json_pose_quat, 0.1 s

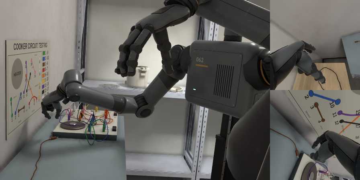R 514 -545 116, -26 -35 -90, 79 -62 1, 7, tips 17 30 124, 25 63 125, 6 44 75, -13 40 67. L 547 184 416, 0 0 -100, -100 0 0, 96, tips 17 13 122, 29 -106 123, 6 -107 125, -18 -107 121. Base. Camera 878 639 468, -55 -82 -17, -84 54 8
{"right": {"position": [0.514, -0.545, 0.116], "rotation": [0.104, 0.877, 0.424, -0.201], "gripper": 0.007, "thumb": [0.017, 0.030, 0.124], "index": [0.025, 0.063, 0.125], "middle": [0.006, 0.044, 0.075], "ring": [-0.013, 0.040, 0.067]}, "left": {"position": [0.547, 0.184, 0.416], "rotation": [0.000, -0.707, 0.707, 0.000], "gripper": 0.096, "thumb": [0.017, 0.013, 0.122], "index": [0.029, -0.106, 0.123], "middle": [0.006, -0.107, 0.125], "ring": [-0.018, -0.107, 0.121]}, "base": [0.000, 0.000, 0.000]}

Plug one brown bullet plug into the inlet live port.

{"right": {"position": [0.516, -0.546, 0.100], "rotation": [0.102, 0.913, 0.315, -0.237], "middle": [0.006, 0.044, 0.076]}}
